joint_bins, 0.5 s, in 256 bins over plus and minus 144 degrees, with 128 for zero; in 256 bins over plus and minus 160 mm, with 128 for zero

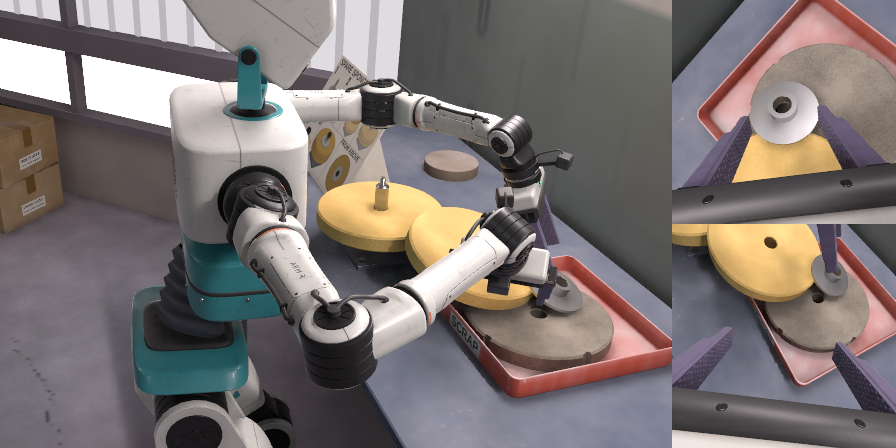R joints 74 85 -64 116 -64 64 145, 439 -260 203, 31 60 -74, 88 -47 -1, 128. L joints 92 -3 -86 56 72 -76 -152, 633 -72 149, 41 -11 -91, -51 -85 -13, 85. Torso joints 325. Base. Camera -107 -1300 913, 22 86 -47, 97 -23 4

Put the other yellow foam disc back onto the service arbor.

128 128 128 128 128 128 128 255 126 126 128 124 127 130 127 169 128 128 128 128
